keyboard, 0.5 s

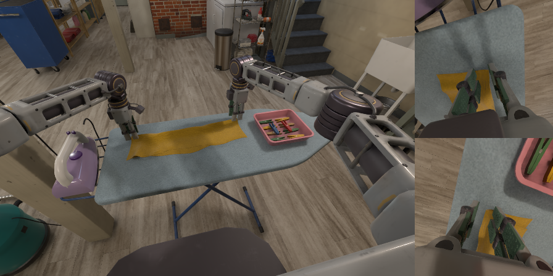R 135 527 680, 0 100 -2, 26 -2 -96, 32. L -323 526 549, 0 100 0, -26 0 97, 29. Camera 1446, 0 71 70, 100 0 0

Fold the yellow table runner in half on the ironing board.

R> a7 r23 s49 q22 x20 L> d26 r22 s40 x18
